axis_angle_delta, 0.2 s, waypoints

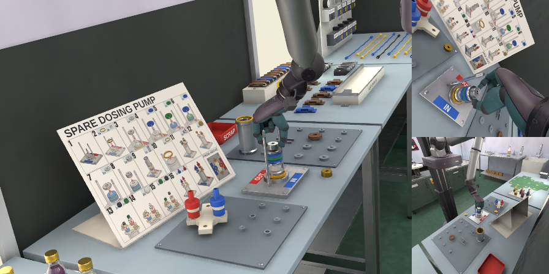R 489 -2 912, 3 -26 -97, 99 14 -1, 17, tips 16 23 124, 16 68 125, 6 44 65, -9 40 58, -22 40 52. Base. Camera -12 1119 1369, 50 -80 -32, -86 -49 -13

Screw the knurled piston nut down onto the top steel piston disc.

position: -0.1 0.4 0.0; rotation: 0.29 0.10 0.95 27.8; gripper: 1.8; thumb: -0.1 0.0 0.0; index: -0.1 0.2 0.0; middle: 0.0 -0.1 0.7; ring: 0.0 0.0 0.5; little: 0.1 -0.1 0.5
base: 0.0 0.0 0.0
